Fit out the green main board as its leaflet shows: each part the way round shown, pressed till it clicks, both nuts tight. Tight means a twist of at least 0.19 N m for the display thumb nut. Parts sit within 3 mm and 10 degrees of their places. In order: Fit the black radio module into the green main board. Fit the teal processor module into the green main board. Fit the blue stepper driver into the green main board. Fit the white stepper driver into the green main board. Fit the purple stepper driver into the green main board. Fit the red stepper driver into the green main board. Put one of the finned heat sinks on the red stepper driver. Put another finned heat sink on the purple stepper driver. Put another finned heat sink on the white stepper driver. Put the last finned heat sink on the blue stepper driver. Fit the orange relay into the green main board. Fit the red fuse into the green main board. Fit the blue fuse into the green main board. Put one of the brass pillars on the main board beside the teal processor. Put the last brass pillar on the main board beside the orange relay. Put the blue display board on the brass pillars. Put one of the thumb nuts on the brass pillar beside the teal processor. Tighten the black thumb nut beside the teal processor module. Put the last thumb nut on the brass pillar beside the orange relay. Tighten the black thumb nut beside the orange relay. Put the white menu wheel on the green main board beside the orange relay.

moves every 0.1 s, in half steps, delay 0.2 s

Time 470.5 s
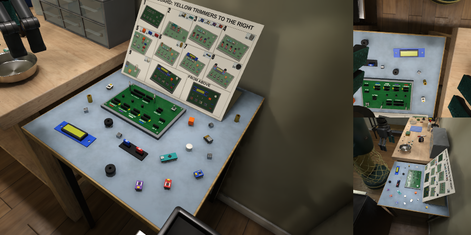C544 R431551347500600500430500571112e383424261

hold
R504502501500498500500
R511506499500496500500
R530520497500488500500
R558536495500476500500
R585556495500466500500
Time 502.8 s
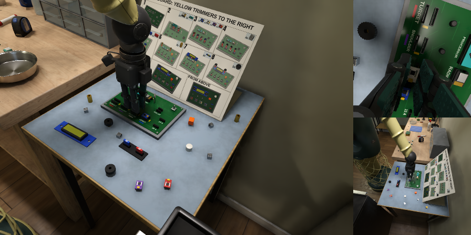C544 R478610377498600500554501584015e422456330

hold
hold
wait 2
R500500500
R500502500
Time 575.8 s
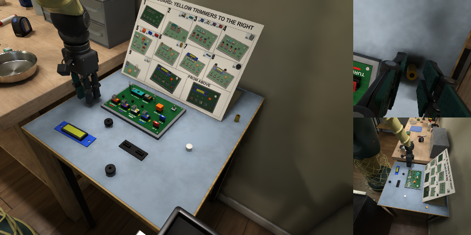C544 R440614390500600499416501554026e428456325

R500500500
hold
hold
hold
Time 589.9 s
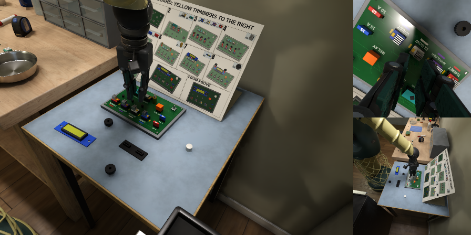C544 R479602381500600500402500519020e452461299

R393500427499402502500e508484433
R393502427499404502500e510490440
R402516436499414502500e512500462
R424540449499430502500e513512493
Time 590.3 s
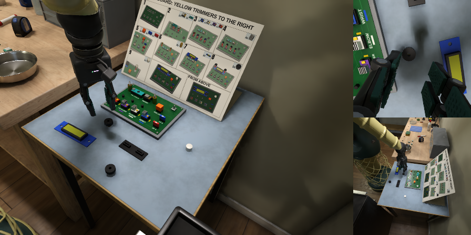C544 R454602364502600501419502442041e453456285

R449548468497454501500e512518516
R476540484497480501500
R493524496499494502500
hold
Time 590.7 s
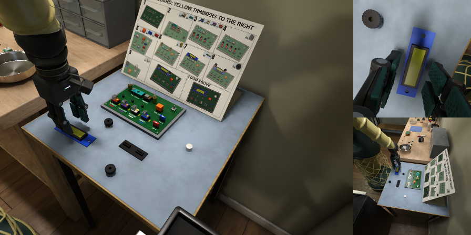C544 R439610355501600500452501412041e454456283

hold
hold
hold
R500504500
R500510500
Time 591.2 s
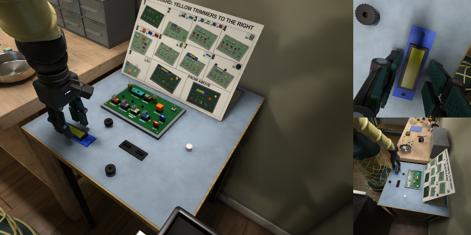C544 R439612355500600501453501412041e456458284

R500516500
R500522500
R500520500
R500512500
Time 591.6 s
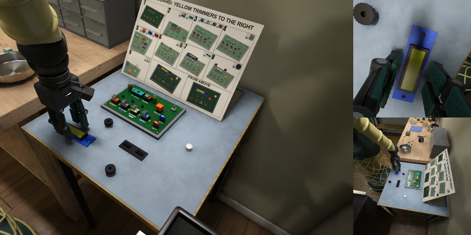C544 R439614355500600501453501412041e456459286

hold
hold
R500500500501500498475
hold
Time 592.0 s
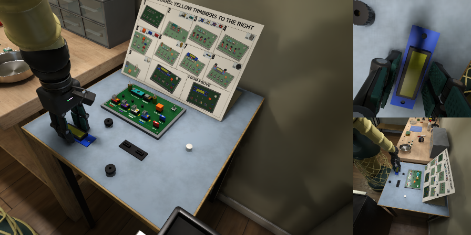C544 R439617355500600500453501412041e456460289

hold
hold
hold
hold
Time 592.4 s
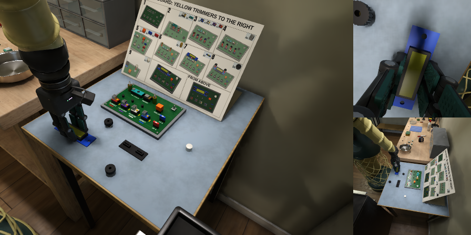C544 R439617355501600501453501412027e455459290

R501478503
R506456508
R527434527500502500500
R551426551e522506450
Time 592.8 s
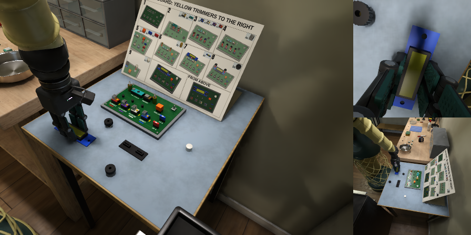C544 R439615355501600501453501412027e455459288

R571448574499504502500e531526480
R584482587499506502500e533542521
R590500595500506500500e531548541
R590500595501504498500e527548548
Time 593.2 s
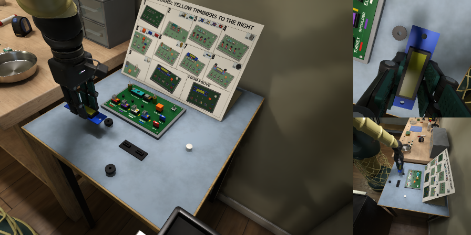C544 R449602364501600501451501413027e458460280

R589500592501504496500e522548551
R585500589501504498500
R573502575501504498500
R556502557503504499500
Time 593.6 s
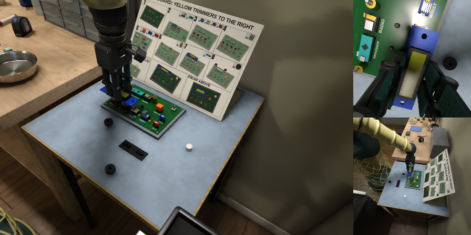C544 R466601382500600500448500414027e465470289

R530506532
R511510512
R501508503
hold
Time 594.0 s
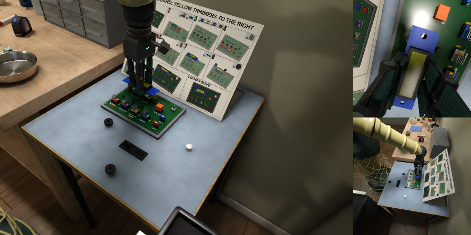C544 R480602396500600500446500416027e468478297

hold
hold
R501502498
hold
R498504499
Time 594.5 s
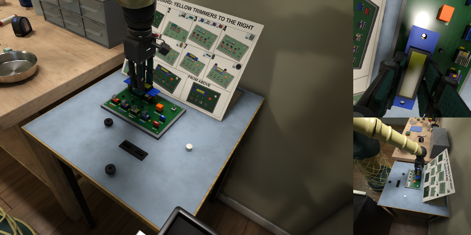C544 R481603397500600501446501416027e468478298

R497506501
R500512500
R500516500
R500516500
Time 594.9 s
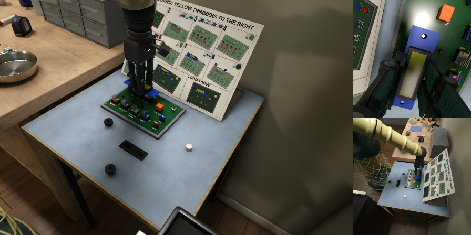C544 R481604396500600500446501416027e468479298

R498512499
R498506499
R498504499
hold
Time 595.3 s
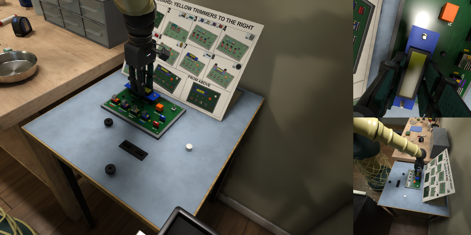C544 R481607396500600500446501416027e468480299

hold
R500504500499500502515
R500504500500500500506
R499502502500500500500
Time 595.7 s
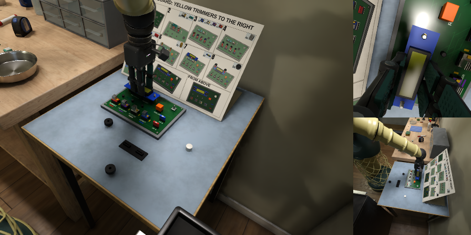C544 R481607396501600501446501416027e468480299

hold
R497490497
R495472494e500488481
R483466474
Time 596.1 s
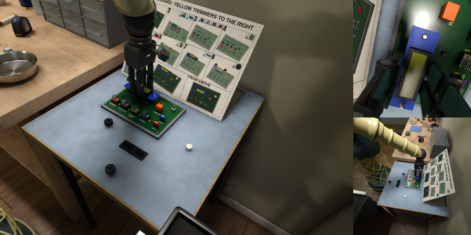C544 R481608396500600500446500416034e468480299

R464478441
R444492411
R430496395e484448430
R433508393e486456437
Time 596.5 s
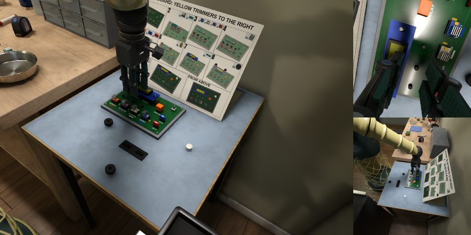C544 R477603390501600501446501416033e467475293

R440526408e490472459
R459538437
R480540469
R494526492
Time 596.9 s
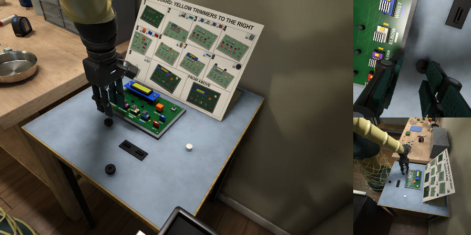C544 R463605369501600501446502416033e463465280

R498512499
R500502500
hold
R500500500
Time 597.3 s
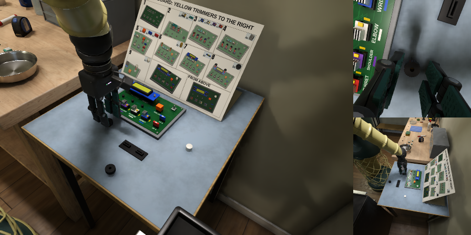C544 R460611365501600500446501416034e464466282

R500502500
R500504500
R500512500
R500520500
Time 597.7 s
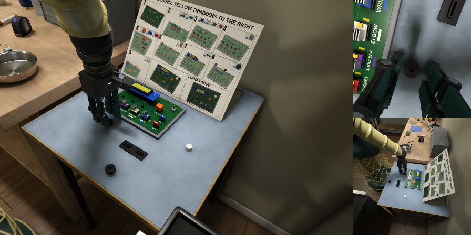C544 R460611365500600500446501416033e464466282

R499520502
R499514502
hold
hold
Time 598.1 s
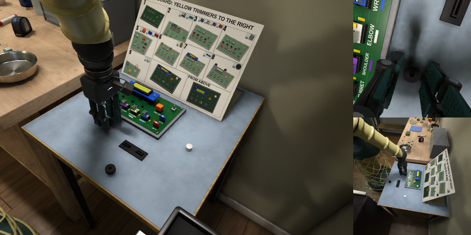C544 R460614365500600500446500416033e464468284

R500500500500500500477
hold
hold
hold
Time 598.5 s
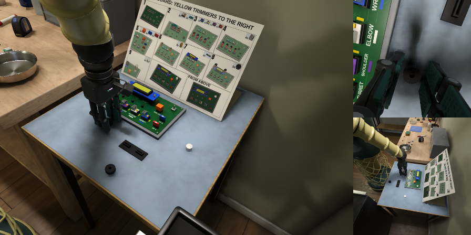C544 R460615365500600500446501416027e464468285

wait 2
R499478502500498500500
R500456506500490500500
R504432522500468500500e506494460
R509424538500442500500e519510460
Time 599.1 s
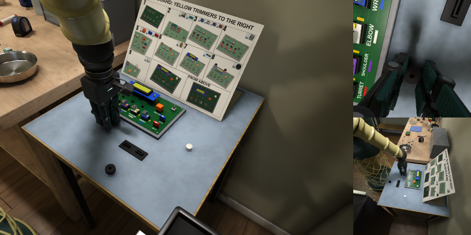C544 R460614365500600500446500416021e464467284

R513450554500420500500e531534482
R516482564500406500500e539556508
R516500570500400500500e540564521
R516502570500400500500e535564528
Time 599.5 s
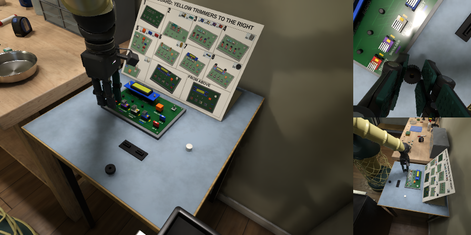C544 R462600372501600501483501402021e467469277

R515502567502400501500e530560530
R515500567502400501500e526558531
R515500567502400501500e522558536
R515502565500402500500e518554537
